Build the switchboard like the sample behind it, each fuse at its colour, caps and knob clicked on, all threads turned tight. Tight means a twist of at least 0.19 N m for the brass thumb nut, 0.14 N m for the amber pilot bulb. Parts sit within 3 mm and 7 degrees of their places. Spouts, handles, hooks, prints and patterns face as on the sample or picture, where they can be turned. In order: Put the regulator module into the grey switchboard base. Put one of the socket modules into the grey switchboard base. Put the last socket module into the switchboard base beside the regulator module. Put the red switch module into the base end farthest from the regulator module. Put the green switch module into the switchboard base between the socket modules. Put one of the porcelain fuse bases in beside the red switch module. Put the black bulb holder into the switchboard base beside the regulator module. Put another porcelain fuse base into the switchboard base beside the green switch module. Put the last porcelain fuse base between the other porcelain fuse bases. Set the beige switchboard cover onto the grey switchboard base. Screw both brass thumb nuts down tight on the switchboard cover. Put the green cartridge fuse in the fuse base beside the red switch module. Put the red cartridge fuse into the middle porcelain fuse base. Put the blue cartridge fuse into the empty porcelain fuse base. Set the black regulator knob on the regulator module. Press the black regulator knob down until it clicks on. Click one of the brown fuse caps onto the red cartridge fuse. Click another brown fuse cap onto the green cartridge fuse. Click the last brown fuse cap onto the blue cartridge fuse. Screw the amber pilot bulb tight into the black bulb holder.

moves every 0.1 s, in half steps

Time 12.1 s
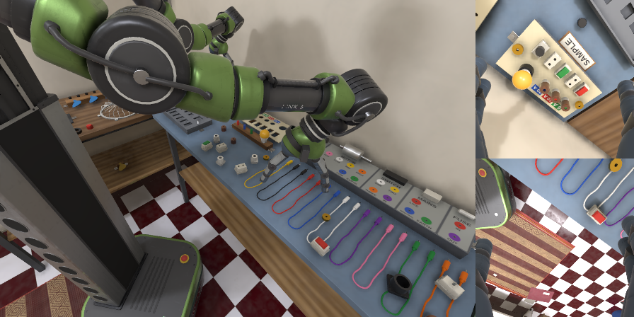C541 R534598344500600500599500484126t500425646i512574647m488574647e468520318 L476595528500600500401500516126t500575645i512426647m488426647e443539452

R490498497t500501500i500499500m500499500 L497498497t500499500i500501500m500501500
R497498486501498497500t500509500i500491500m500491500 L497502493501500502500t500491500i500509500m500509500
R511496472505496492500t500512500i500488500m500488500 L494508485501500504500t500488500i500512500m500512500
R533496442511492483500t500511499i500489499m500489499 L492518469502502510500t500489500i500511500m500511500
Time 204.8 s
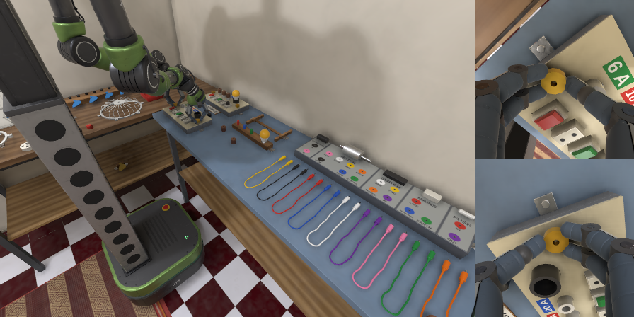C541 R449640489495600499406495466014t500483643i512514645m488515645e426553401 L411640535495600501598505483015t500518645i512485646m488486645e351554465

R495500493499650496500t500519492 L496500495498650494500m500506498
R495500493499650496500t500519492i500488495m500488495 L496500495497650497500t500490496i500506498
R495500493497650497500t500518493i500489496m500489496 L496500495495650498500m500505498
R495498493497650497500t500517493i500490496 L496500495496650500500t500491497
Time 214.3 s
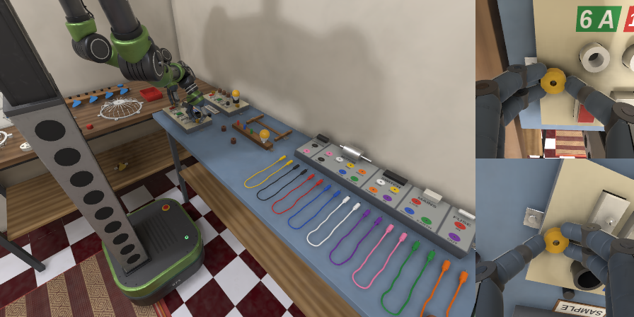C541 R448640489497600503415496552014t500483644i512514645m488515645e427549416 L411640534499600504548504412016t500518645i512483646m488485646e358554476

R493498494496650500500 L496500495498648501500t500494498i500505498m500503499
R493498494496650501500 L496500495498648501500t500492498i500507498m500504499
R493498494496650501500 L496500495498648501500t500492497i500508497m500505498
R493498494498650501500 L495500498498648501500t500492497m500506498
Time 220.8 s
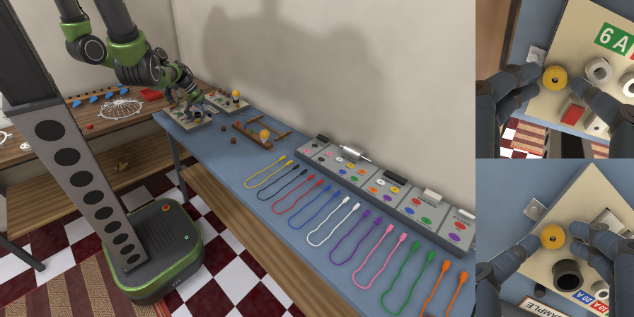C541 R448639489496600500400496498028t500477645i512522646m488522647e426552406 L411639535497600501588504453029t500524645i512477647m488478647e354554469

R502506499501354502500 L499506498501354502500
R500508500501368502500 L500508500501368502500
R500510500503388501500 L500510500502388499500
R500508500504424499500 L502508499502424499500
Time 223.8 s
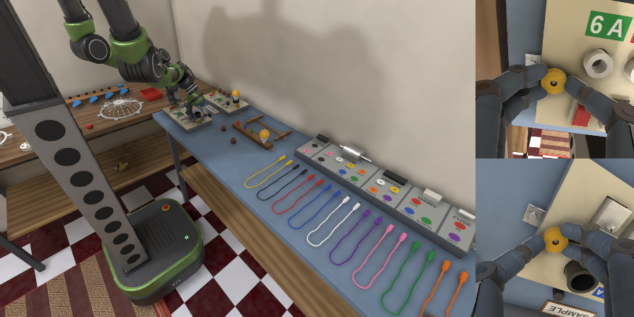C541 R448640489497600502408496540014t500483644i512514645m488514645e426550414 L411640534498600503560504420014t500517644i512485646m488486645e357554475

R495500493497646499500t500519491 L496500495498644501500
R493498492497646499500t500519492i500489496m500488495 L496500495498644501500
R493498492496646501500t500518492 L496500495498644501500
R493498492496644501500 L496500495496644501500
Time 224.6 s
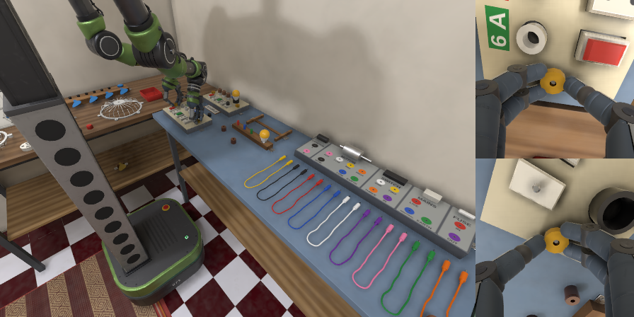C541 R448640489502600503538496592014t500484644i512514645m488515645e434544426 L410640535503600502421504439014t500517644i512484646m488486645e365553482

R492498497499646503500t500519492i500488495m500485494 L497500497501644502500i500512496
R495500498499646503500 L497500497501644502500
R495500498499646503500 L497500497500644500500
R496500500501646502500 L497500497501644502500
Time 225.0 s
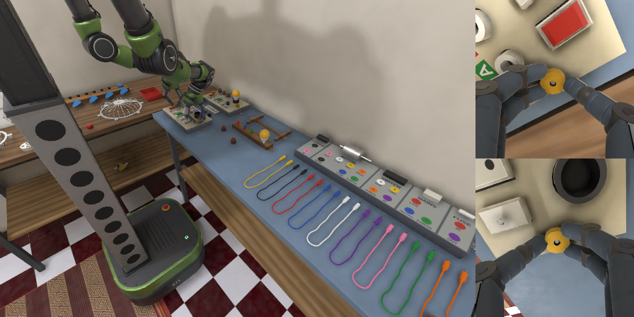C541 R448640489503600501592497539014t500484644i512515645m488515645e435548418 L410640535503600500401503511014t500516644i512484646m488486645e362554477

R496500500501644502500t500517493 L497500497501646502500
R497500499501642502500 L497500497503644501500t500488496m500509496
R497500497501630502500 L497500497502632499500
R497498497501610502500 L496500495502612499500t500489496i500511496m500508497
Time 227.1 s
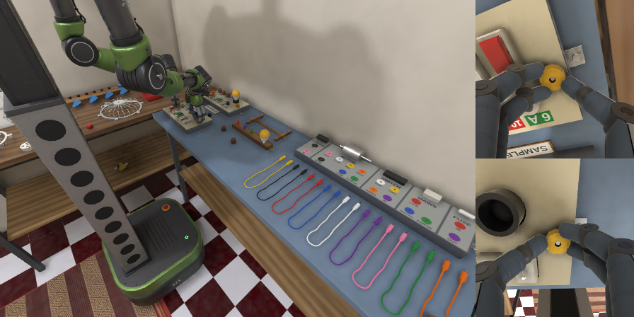C541 R448640490501600498568498426013t500485644i512512645m488518646e430553400 L411640536501600498477502597011t500515644i512482647m488491644e349554466

R492500490500540500500t500522490i500487494m500475489 L489500494500540500500
R490500491500524500500 Li500528487m500510495
L487502494499512498500
Ri500491496m500473488 L487502494i500529486m500506497
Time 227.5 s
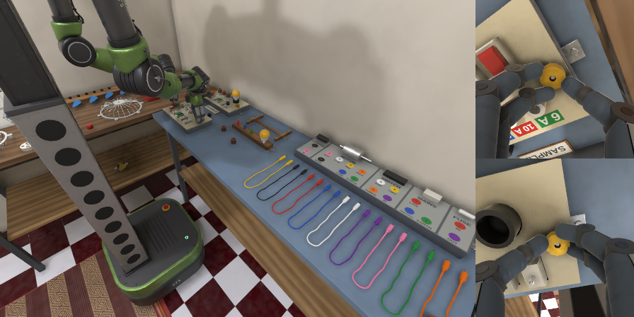C541 R449640490501600499554498416011t500485644i512509644m488518647e429554397 L412640536500600498493502600010t500515644i512481647m488494643e348554465

hold
L487502494500502500500
Rt500516493i500493497m500479491 Lt500483493i500523491m500503499
Rt500505498i500498499m500492498 Lt500494498i500508498m500501500
Rt500499500i500501500m500501500 Lt500501500i500499500m500499500
Rt500498500i500502500m500502500 Lt500502500i500498500m500498500
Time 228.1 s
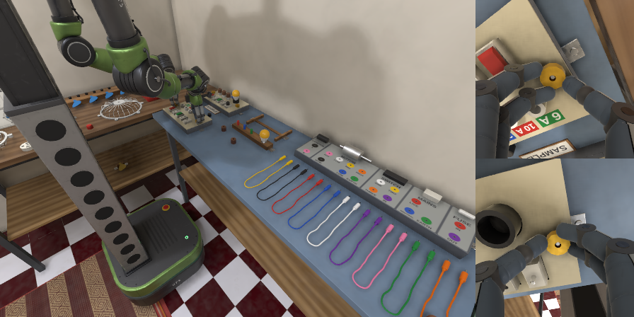C541 R449640491501600499553498415014t500484644i512510644m488520647e429554397 L412640536500600498495502600013t500517644i512479648m488494643e348554464

Rt500497500i500503500m500503500 Lt500503500i500497500m500496500
Rt500496500i500504500m500503500 Lt500504500i500497500m500495501
Rt500494501i500511501m500504500 Lt500511500i500492499m500480503
Rt500495501i500514501m500502499 Lt500509501i500494499m500475504
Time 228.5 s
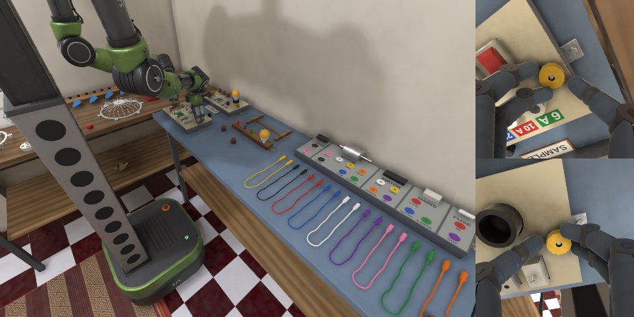C541 R448640490501600498553498415025t500479644i512517645m488524647e429554397 L412640536500600498495502600025t500524645i512474647m488491642e347554464

Rt500496501i500515502 Li500496499m500471505
Rt500497501 Lm500470505
Ri500501501 Lt500502500m500489502
Lm500497501
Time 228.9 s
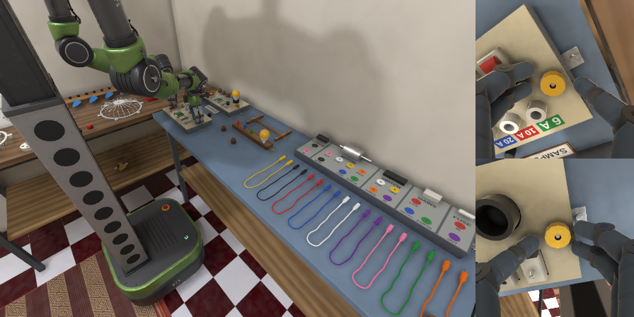C541 R447640490501600498553498415033t500475645i512527646m488524646e428554397 L410640535500600498495502600041t500529645i512471647m488470646e347554464

Ri500497500 Lt500501500i500501500m500498501
Ri500498500 Lm500499501
R499498496
R498482494 L499494496m500501501
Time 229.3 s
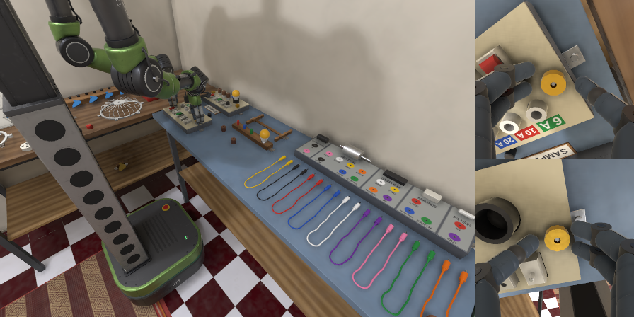C541 R447640490501600498553498415032t500475645i512524646m488524646e429554397 L410640535500600497495503600041t500529645i512472647m488469647e347554464

R500464496500496500500 L499486496
R514444492500470500500 L499472498m500501500
R532432488499440498500 L499458498m500502499
R550426485503410497500 L496450495
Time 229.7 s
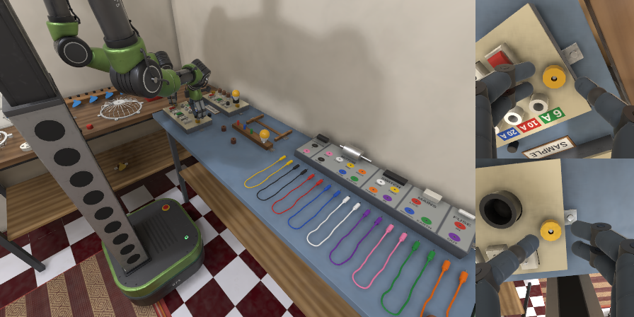C541 R450632489502600498567497426032t500475645i512524646m488524646e429554396 L410636535500600498495502600040t500529645i512472647m488471647e346554463

R561428480508392493500 L495448491500498500500
R564436477516386485500 L488456485497490499500
R561442476526386479500 L481466479495480498500
R555450476533390468500 L474480472492464495500
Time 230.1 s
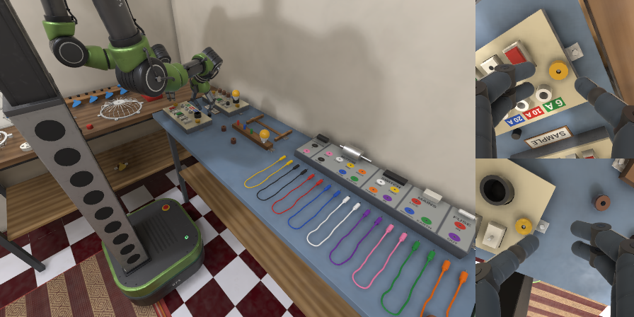C541 R460622486508599511597495477032t500475645i512524646m488524646e431553398 L408629533501600496489504599040t500529645i512472647m488472646e344553461

R551454476534392461500 L467488464489452494500
R549456477531394453500 L461496455486442492500
R551458478525392447500 L456500447486436492500
R552458480514392443500 L450504438487432494500
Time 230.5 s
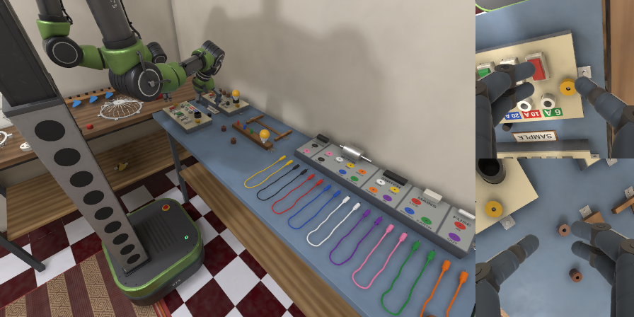C541 R469614483519592535591470530032t500475645i512524646m488524646e429554393 L403628526507599491460512591040t500529645i512472647m488472646e341553458

R552458480502392439500 L449506434490432495500
R553458482491392439500 L445508429490432497500
R553458482483392440500 L443510426493434498500
R553458482475392441500 L440512424494434502500
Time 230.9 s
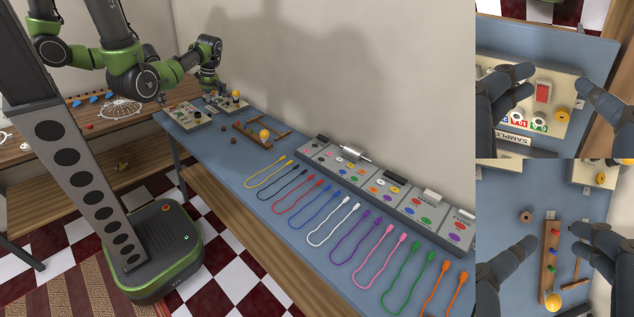C541 R478608481524586545546449573032t500475645i512524646m488524646e428554391 L394629515513599490430517570040t500529645i512472647m488472646e334551453

R551458482469392443500 L440512423497436503500
R552456484466394447500 L438514423499438503500
R552458484464396452500 L437516426500442504500
R552458484461398460500 L437518428500444504500
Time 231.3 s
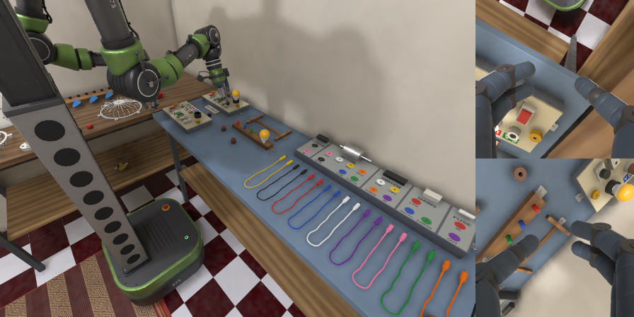C541 R486601478522587544484459590032t500475645i512524646m488524646e428554392 L385631504514599494411516543040t500529645i512472647m488472646e326547448

R552460484456400465500 L436520429500444506500
R550460485454404475500 L436520430502444506500
R550462485451406485500 L435520433502444506500
R549462487451408495500 L438520434500444506500
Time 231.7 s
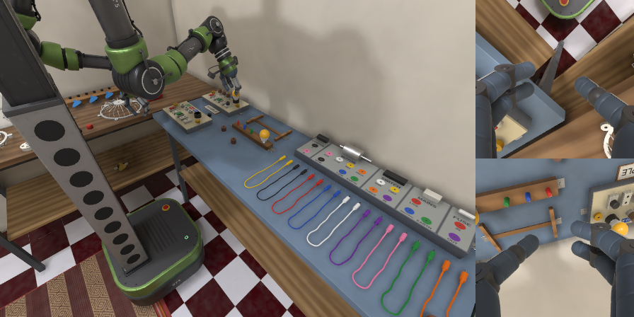C541 R494595476514594531436484575032t500475645i512524646m488524646e430554395 L375634493513599499402513514040t500529645i512472647m488472646e318544446

R549464487451410502500 L438522434500442506500
R549462487456410509500 L440522435499440509500
R552462486459408512500 L443522436497438510500
R556458485468404512500 L450522438495438510500
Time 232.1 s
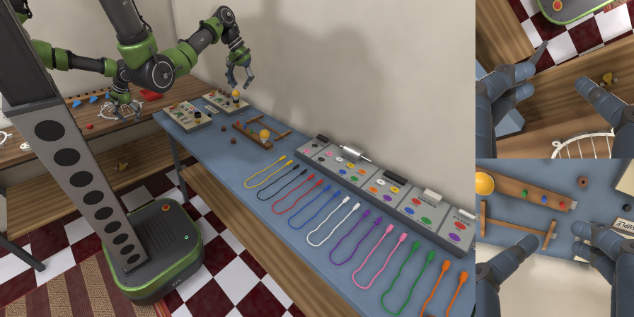C541 R502589474498599511408494538032t500475645i512524646m488524646e436552403 L366637484508600502402508482040t500529645i512472647m488472646e312540444

R559456481476402509500 L454520438495438510500
R563452480485402506500 L464516445495444510500
R563452480493404503500 L471514453495452510500
R555456483498420501500 L480510465497464508500
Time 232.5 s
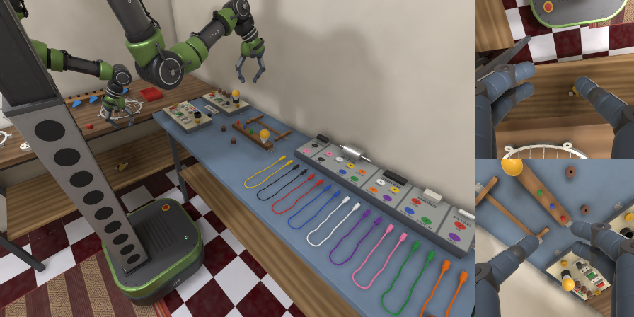C541 R511581472491600499401491487032t500475645i512524646m488524646e442550406 L360639476502600501411502454040t500529645i512472647m488472646e310539443

R543466483499440498500 L486508475496474506500
R526480490499464498500 L492504484
R512490493
hold
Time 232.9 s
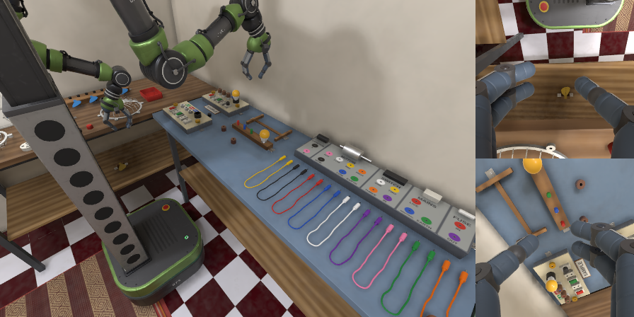C541 R516578470492600497406492467032t500475645i512524646m488524646e445550406 L359640474500600500416500446040t500529645i512472647m488472646e310539442

hold
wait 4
L501504497
hold
hold
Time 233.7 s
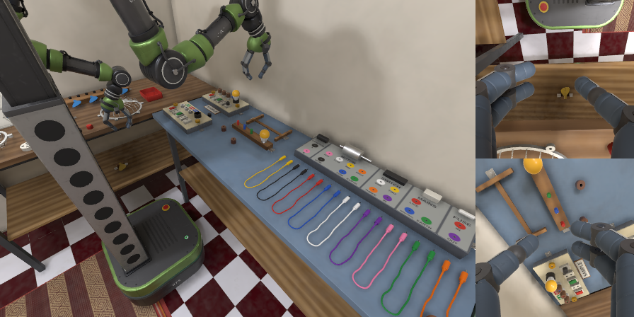C541 R516578470492600497406492467032t500475645i512524646m488524646e445550406 L359640474500600500416500446040t500529645i512472647m488472646e310539442

L499502498
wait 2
L499502498
R499506498 L499506498
R499514498e514508514 L499516498e514524509
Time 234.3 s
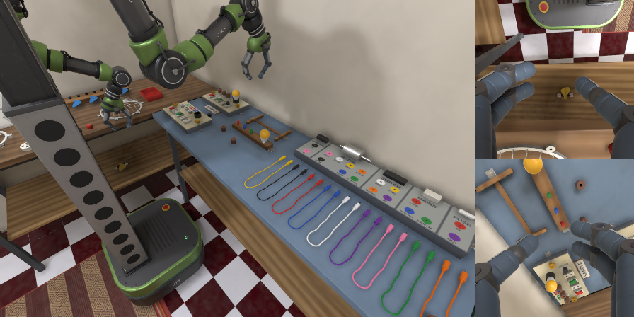C541 R516578470492600497406492467032t500475645i512524646m488524646e445550406 L359640474500600500416500446040t500529645i512472647m488472646e311539442

R499528498e514520514 L499528498e513538510
R497542497e514536514 L499542498e512552508
R497552499e513544512 L499554498e514562508
R497564499e513550510 L499566498e516568509
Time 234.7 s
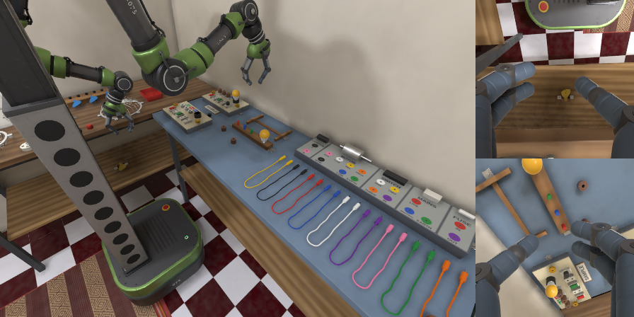C541 R516585470492600497406492467032t500475645i512524646m488524646e445555406 L359647474500600500416500446040t500529645i512472647m488472646e311544442

R497568499e513552510 L499570498e519570510
R499566498e513552510 L499566498e516570509
R499562498e513552512 L499562498e514568508
R499560496e513552512 L499560498e514568508
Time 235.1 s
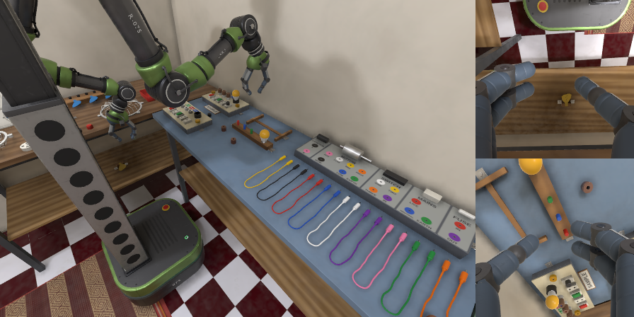C541 R516595470492600497406492467032t500475645i512524646m488524646e444564405 L359657474500600500416500446040t500529645i512472647m488472646e311553442

R497560497e513552512 L499560498e514568508
R497556497e513552512 L499558498e513566506
R497558499e513552512 L499560498e514566508
R499556498e514550514 L499558498e513566506
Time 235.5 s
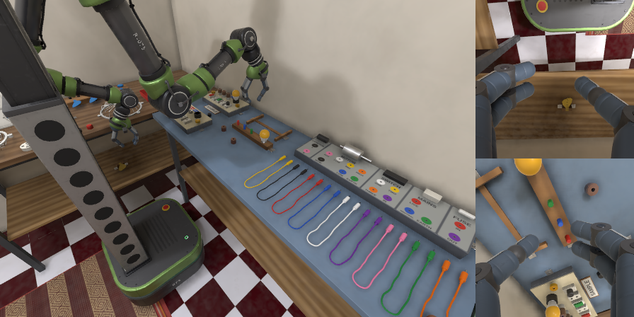C541 R516604470492600497406492467032t500475645i512524646m488524646e444573405 L359666474500600500416500446040t500529645i512472647m488472646e311562443

R499558498e513550512 L499560498e514566508
R499556498e513550512 L499558498e513566506
R497558499e513552512 L499560498e513566506
R497558499e513552512 L499560498e513566506
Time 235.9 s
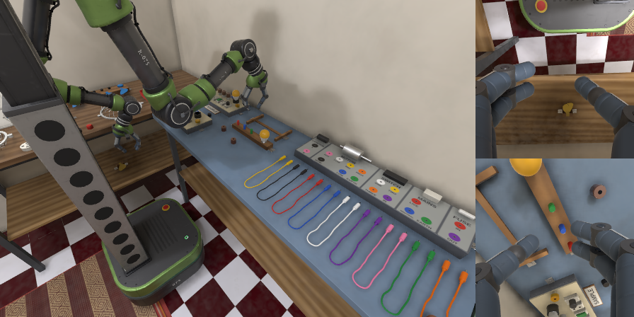C541 R516613470492600497406492467032t500475645i512524646m488524646e445582405 L359675474500600500416500446040t500529645i512472647m488472646e311571443

R497556499e513552512 L499558498e511566506
R499558498e513552512 L499560498e511566506
R499558498e513552512 L499558498e511566506
R499558498e513552510 L499558498e511566506
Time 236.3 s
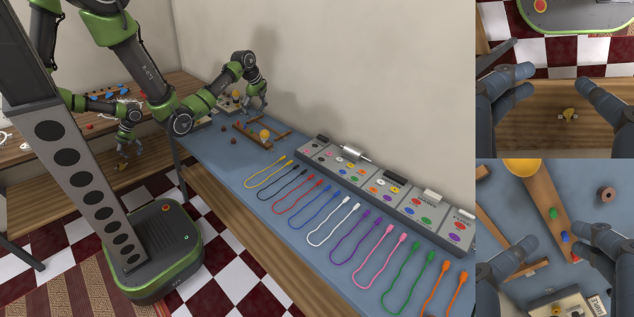C541 R516622470492600497406492467032t500475645i512524646m488524646e445591406 L359684474500600500416500446040t500529645i512472647m488472646e311580443

R497556497e513552510 L499556498e510566505
R497558497e513552510 L499558498e510566505
R497558497e513552510 L499560498e512566504
R499554498e513552512 L499556498e510564505
